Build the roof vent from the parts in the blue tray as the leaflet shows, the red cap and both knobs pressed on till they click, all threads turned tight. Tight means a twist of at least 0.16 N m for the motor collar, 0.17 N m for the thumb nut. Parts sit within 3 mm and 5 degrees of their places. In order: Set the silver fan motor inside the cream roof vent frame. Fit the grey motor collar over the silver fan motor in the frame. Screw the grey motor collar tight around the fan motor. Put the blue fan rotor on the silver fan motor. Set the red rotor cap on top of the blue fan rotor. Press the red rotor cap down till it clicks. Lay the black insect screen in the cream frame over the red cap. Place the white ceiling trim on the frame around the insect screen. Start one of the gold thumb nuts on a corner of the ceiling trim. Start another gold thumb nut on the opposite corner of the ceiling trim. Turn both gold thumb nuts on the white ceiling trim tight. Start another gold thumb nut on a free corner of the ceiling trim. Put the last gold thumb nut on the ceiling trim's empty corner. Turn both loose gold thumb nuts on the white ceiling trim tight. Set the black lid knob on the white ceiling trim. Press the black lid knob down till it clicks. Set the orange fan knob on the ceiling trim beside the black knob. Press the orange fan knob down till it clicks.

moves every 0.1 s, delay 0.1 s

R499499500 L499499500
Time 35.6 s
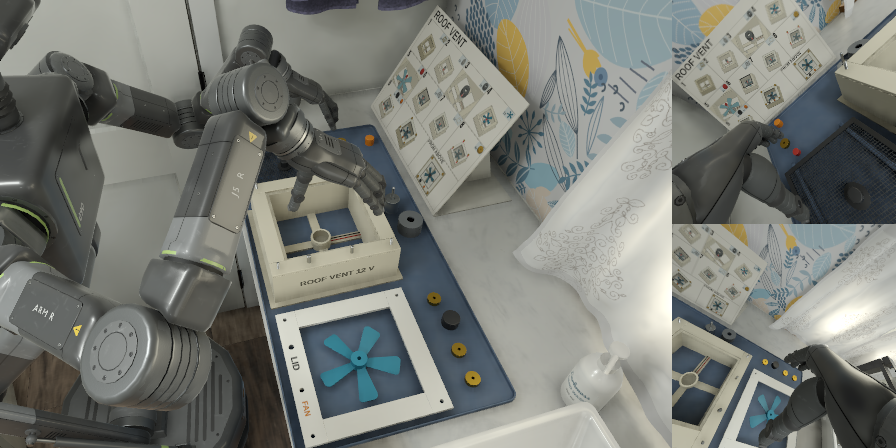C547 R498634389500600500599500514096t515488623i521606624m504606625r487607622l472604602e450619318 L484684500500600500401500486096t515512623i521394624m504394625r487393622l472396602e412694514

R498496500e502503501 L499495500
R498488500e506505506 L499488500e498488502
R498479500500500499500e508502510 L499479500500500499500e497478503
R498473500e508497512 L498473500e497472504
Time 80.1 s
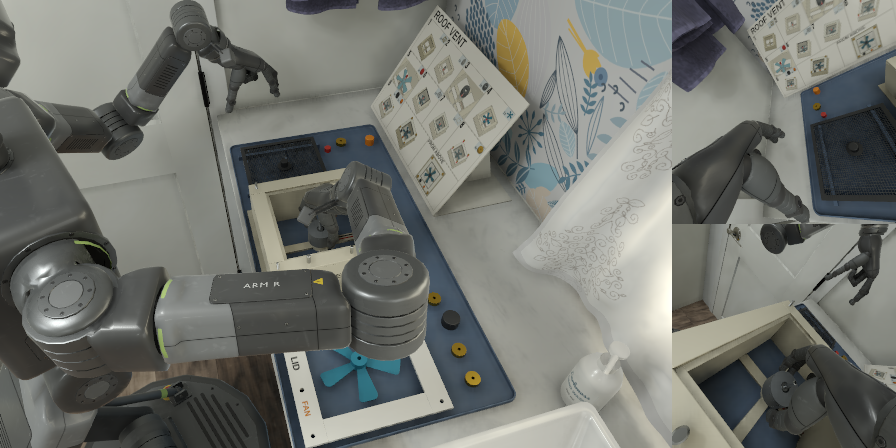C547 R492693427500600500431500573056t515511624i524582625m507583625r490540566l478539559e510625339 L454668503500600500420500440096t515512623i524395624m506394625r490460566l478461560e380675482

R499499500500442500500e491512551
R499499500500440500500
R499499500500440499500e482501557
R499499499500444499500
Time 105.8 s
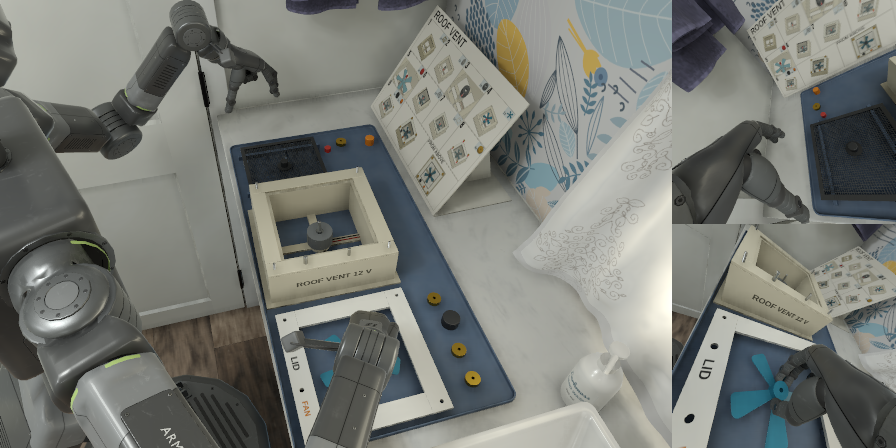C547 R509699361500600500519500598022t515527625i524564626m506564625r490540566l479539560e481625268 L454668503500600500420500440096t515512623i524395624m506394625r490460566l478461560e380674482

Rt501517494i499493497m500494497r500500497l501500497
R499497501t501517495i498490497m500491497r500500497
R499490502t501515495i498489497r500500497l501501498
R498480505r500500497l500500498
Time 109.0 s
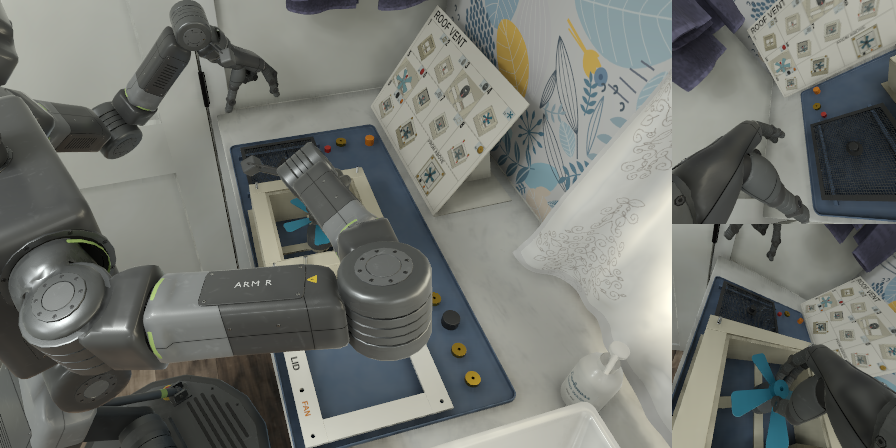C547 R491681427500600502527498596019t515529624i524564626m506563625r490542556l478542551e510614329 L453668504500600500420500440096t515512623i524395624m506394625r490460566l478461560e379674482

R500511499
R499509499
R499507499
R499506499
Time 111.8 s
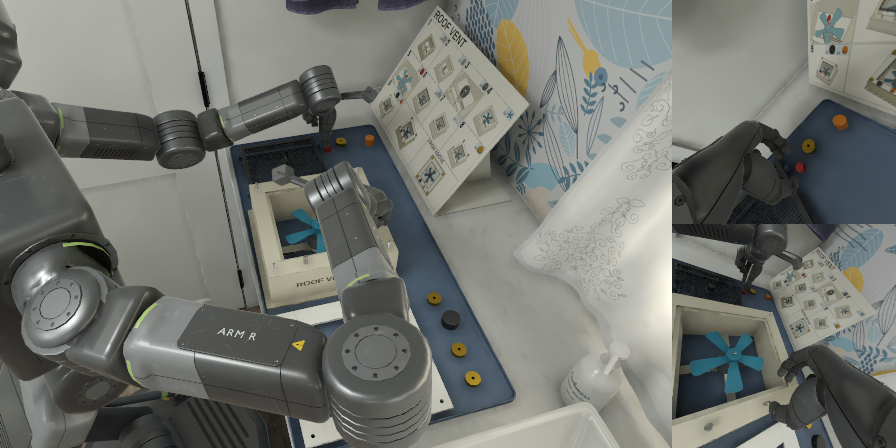C547 R511670402500600502554498584038t515521624i524574625m506573625r490540564l478540558e503611300 L496692502499600500505500400031t515477624i524431625m507431625r490460566l478461560e422663461

R537495453499516500500r500501502e482505462 L498499501t500498500i500501500m500501500r499500500l501500500
R537495453499516500500l501500501 Lt500493499i500503500m500504500r500500499l500500499
R534495456499515500500 L499499500500500500500t499506501i500496501m500498501r500500501l500500501
R529496462499513500500l500499501 Lr500500501
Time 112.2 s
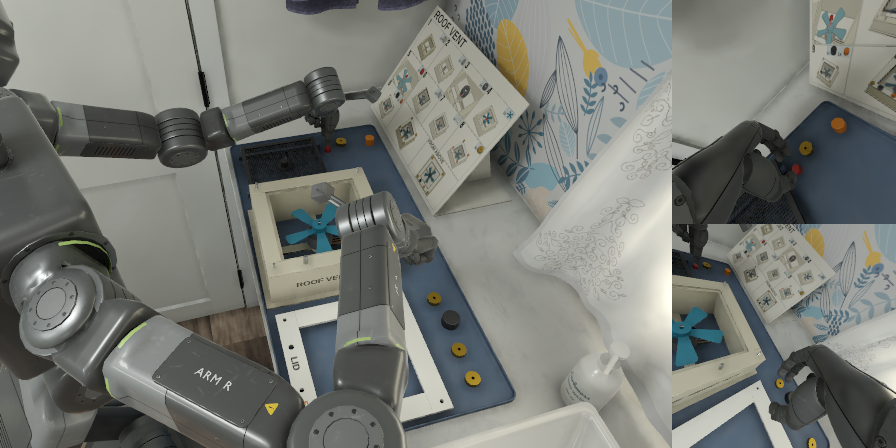C547 R527668382500600501572499570038t515520624i524573625m506573625r490540566l479540559e496614285 L496692502500600500506500400019t515469623i523435625m507435625r490460565l479461559e422662461

R523496471499511500500 L499499500
R515497481499507500500
R506498491
hold
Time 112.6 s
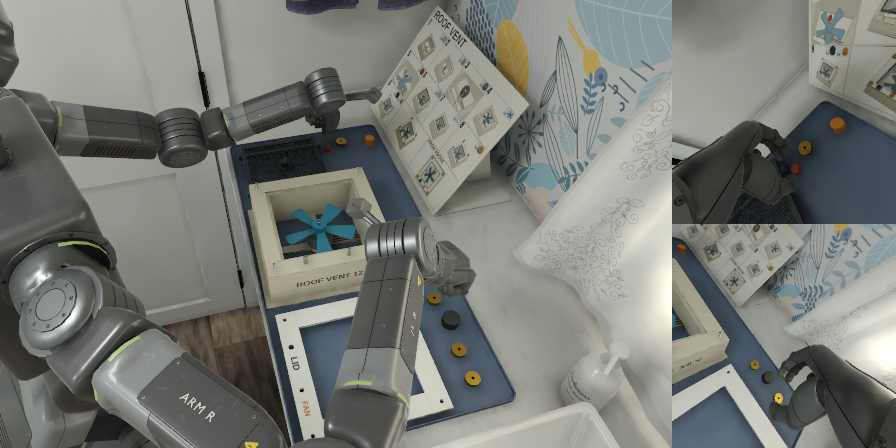C547 R536667371499600500580500559038t515520624i524573625m506573625r490540566l478539560e493616281 L496693502500600500506500400028t515474624i523432625m507432625r490460566l479461560e422662461

R499498500500501499500l501500500
hold
R498499500
hold
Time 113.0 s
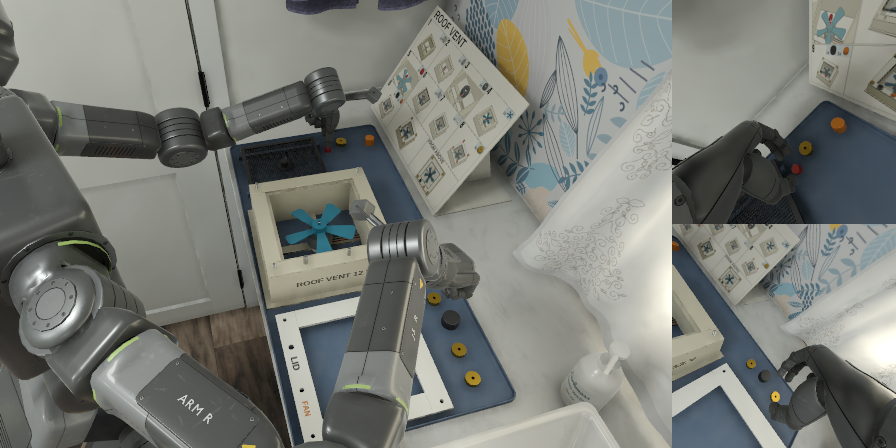C547 R536667371500600501581500559038t515520624i524573625m506573625r490541566l479539560e493616281 L496693502500600500506500400028t515475624i523432625m507432625r490460566l479461560e422662461

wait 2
R498498502 L497498500
hold
R498498501
hold
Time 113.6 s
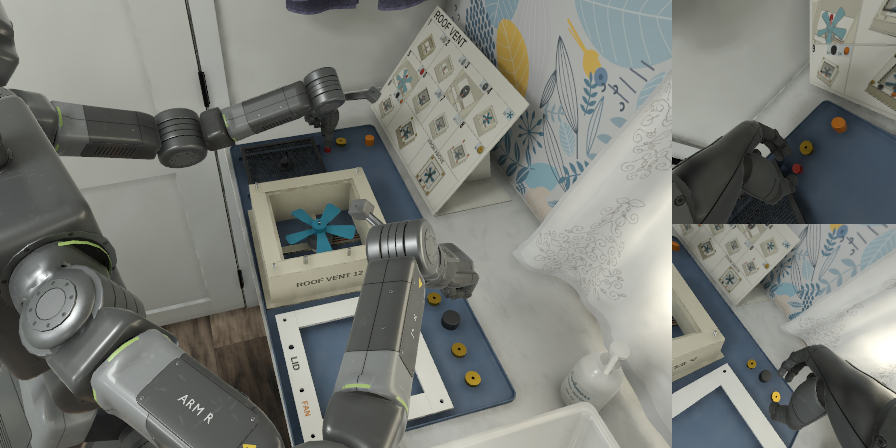C547 R536667371500600500581500559038t515520624i524573625m506573625r490541566l479539560e493616281 L496692502500600500506500400028t515475624i523432625m507432625r490460566l479461560e421663461

hold
L499504500
L499509500
L498513500
L498514500
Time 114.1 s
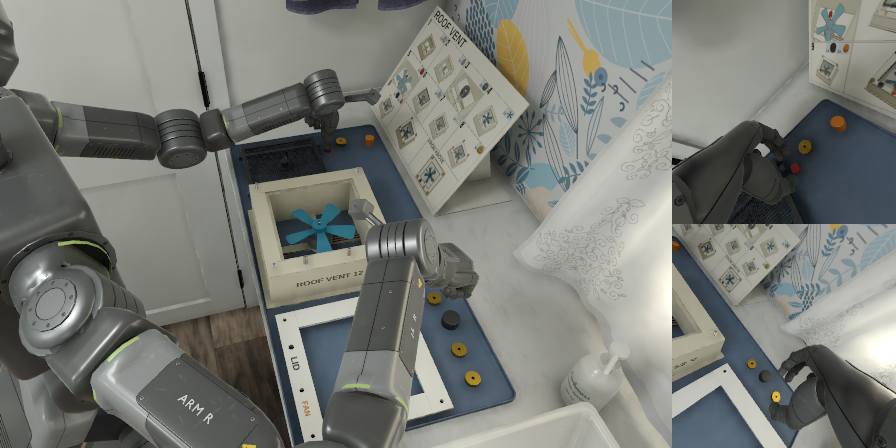C547 R536667371500600500581500559038t515520624i524573625m506573625r490541566l479539560e493616281 L496695502500600500506500400028t515475624i523432625m507432625r490460566l479461560e421664461

L499513500
L499509500
L499504500
hold
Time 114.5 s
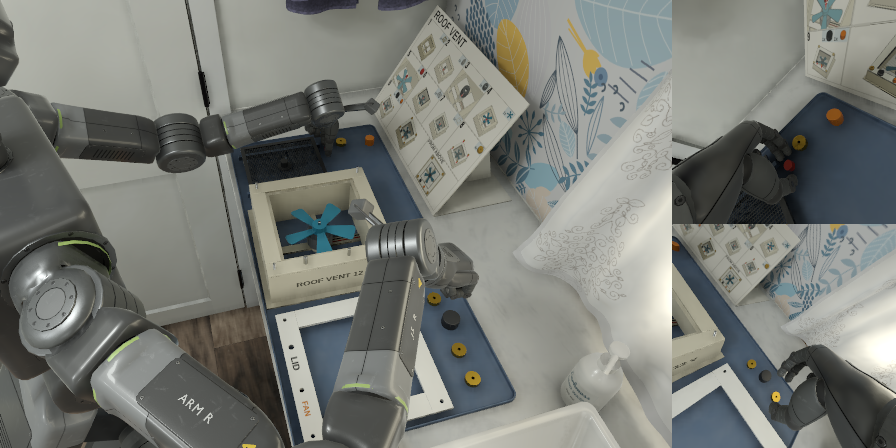C547 R536667371500600500581500559038t515520624i524573625m506573625r490541566l479539560e493616281 L496700502500600500506500400028t515475624i523432625m507432625r490460566l479461560e421665460

hold
Lt500498500i501502500m500503500
Lt500496500i501504500m500505500
Li500504500m500505500
Lt500496500i500505500m500505500
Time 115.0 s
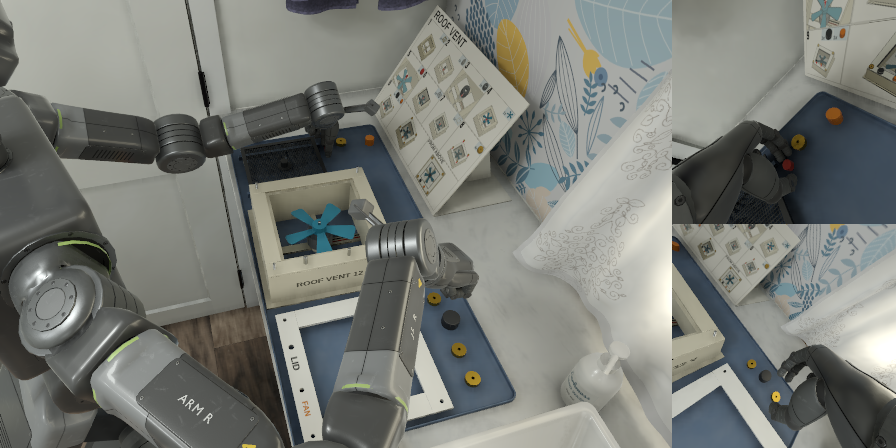C547 R536667371500600500581500559038t515520624i524573625m506573625r490541566l479539560e493616281 L496700502500600500506500400022t515472624i524434625m507436625r490460566l479461560e421665460

Li500505500m500505500
Lt500497500i500505500m500505500
Lt500497500i500505500m500505500
Lt500497500i500505500m500505500
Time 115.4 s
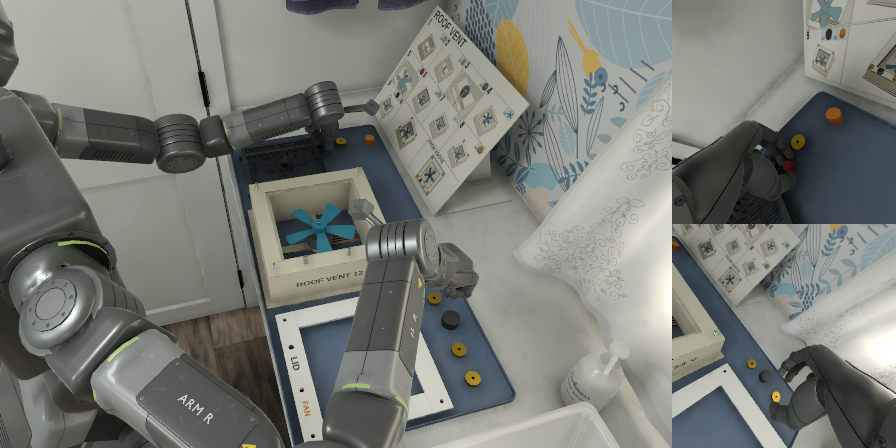C547 R536667371500600500581500559038t515520624i524573625m506573625r490541566l479539560e493616281 L496700502500600500506500400013t515469624i524440625m507442625r490460566l479461560e421665460

Lt500501500i500505500m500501500
hold
Lt501494499i499501499m500503499l500500499
Lt501489498i499502499m499505498r500500497l500500497
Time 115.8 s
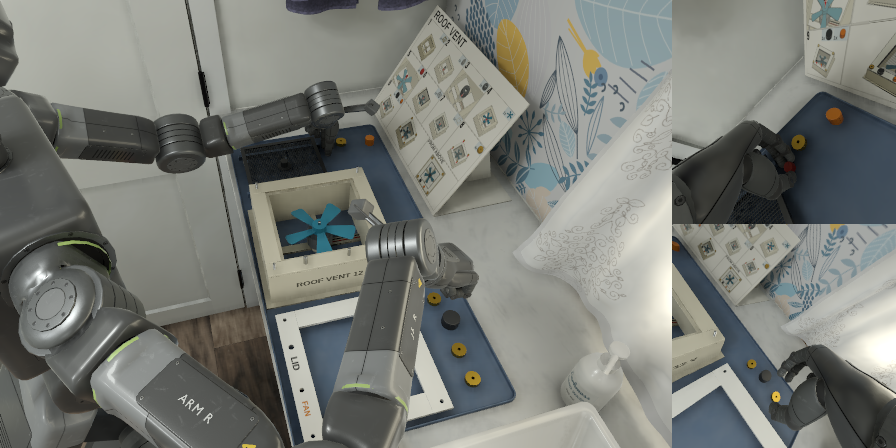C547 R536667371500600500581500559038t515520624i524573625m506573625r490541566l479539560e493616281 L496700502500600500506500400011t515470624i524444626m507443626r490460566l479461560e421665460

Lt501492498i499501499m499503498l501500497
Lt501492498i499503499m500504498r500500497e498495508
Lr500500497l501499497e496490516
Li499504499e496486520
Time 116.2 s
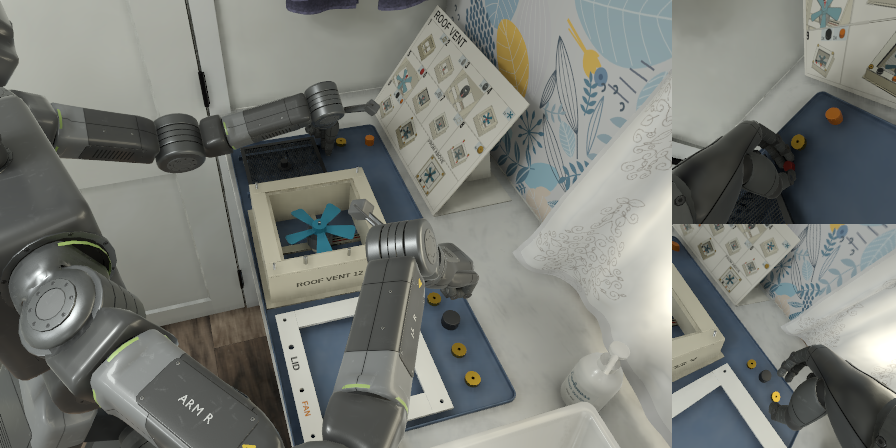C547 R536667371500600500581500559038t515520624i524573625m506573625r490541566l479539560e493616281 L496700502500600500506500400009t515467624i524443626m506444625r490460563l479461557e420663463

Lr500500497l500500498e496485518
Lr500500497l500500498e497484517
Lt500491497i499504498l500500498e498483516
Lm499505498r500499498l500499498e499482515
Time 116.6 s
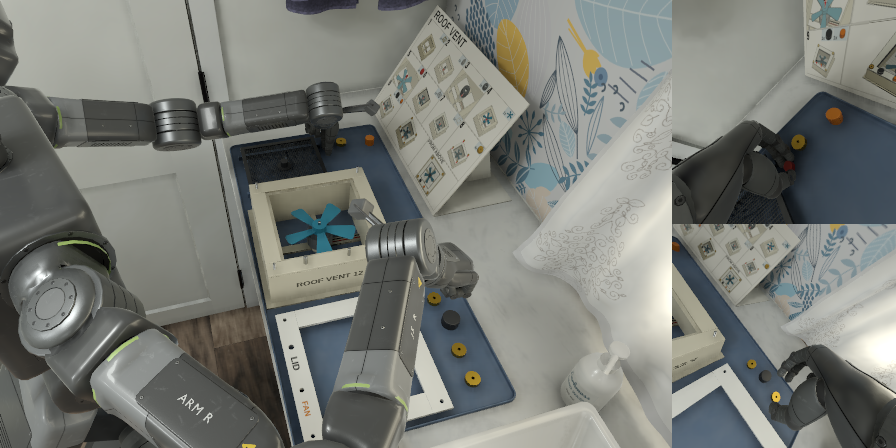C547 R536667371500600500581500559038t515520624i524573625m506573625r490541566l479539560e493616281 L496700502500600500506500400009t515467624i523443626m507444625r490460559l479460553e418657470

Lt500490497i499505498r500499498e499481513
Ll500499499e500480511
Lr500499499l500499499e501479510
Le502478509
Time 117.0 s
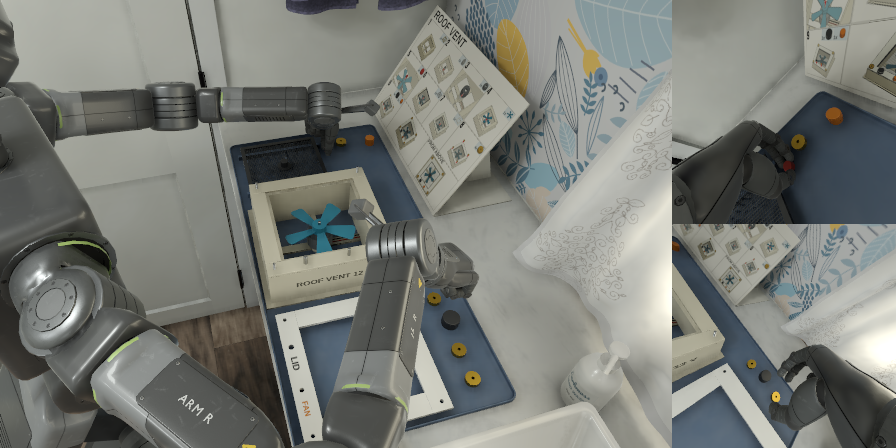C547 R536667371500600500581500559038t515520624i524573625m506573625r490541566l479539560e493616281 L496700502500600500506500400008t515467624i523443625m506444625r490459557l478459552e418649475

Lr499499499e502476508
Le503476506
Le505479503
Le504478502
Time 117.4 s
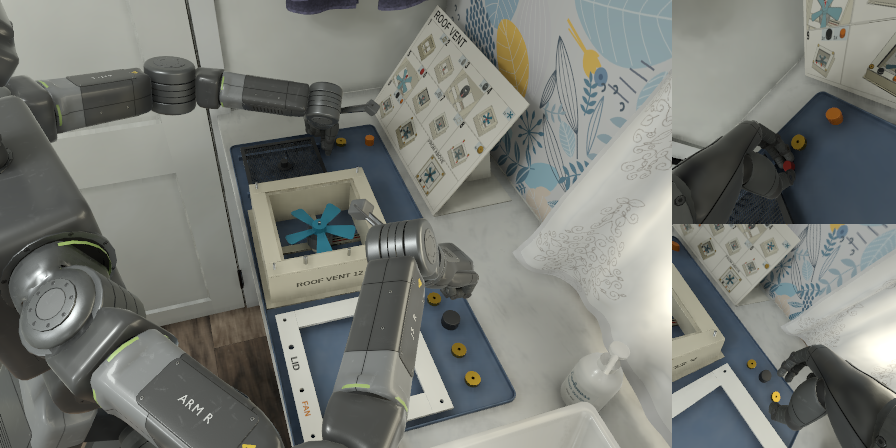C547 R536667371500600500581500559038t515520624i524573625m506573625r490541566l479539560e493616281 L496700502500600500506500400008t515467624i523443625m506444625r490458556l478459551e419640478

Le506477500
Le506477499
L498492499
L498484497
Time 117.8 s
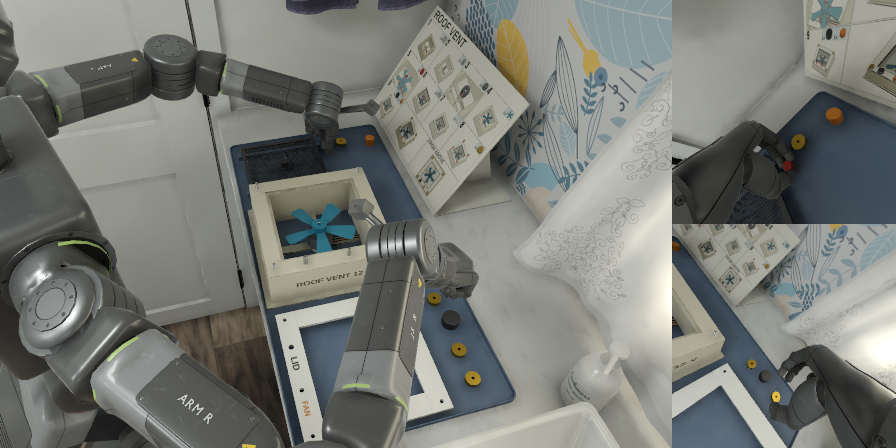C547 R536667371500600500581500559038t515520624i524573625m506573625r490541566l479539560e493617281 L496700502500600500506500400008t514467624i523443625m506444625r490458556l478459551e420631478

L498475486500502500500e499483503
L497471472500504500500e499479503
L496470458500505500500
L495472451500506500500
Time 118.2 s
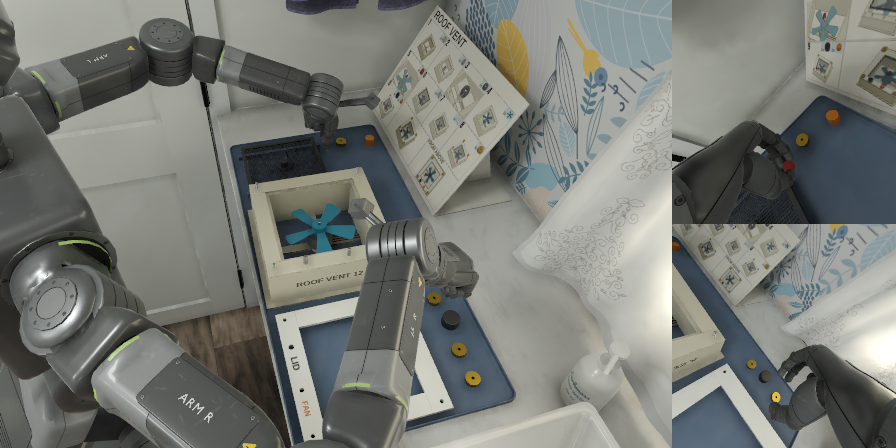C547 R536667371500600500581500559038t515520624i524573625m506573625r490541566l479539560e493616281 L495690494500600500503500400008t514467624i523443625m506444625r490458556l478459551e419624480

L496473447500507500500
L496473447499507500500
L496475446499507500500e510484489
L495476446500507500500
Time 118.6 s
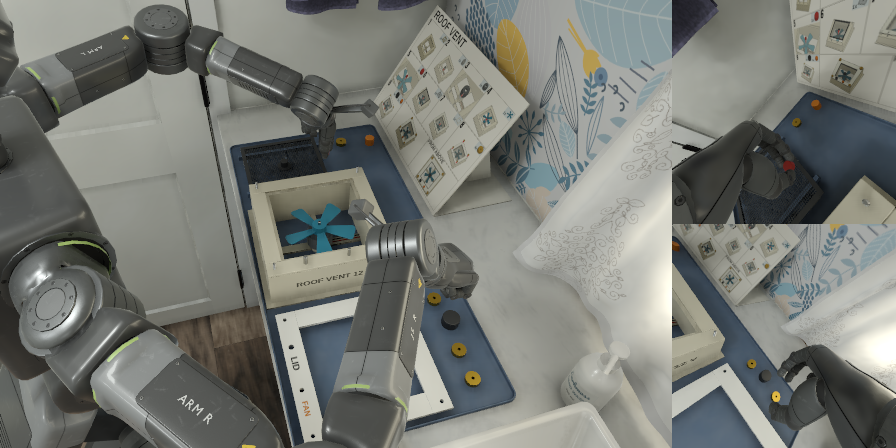C547 R536667371500600500581500559038t515520624i524573625m506573625r490541566l479539560e493616281 L494680472501600500493500400008t514467624i523443625m506444625r490458556l478459551e421618478

L495484445500508501500
L495493443499508501500
L495501442499508500500
L495505443500508500500e518503476
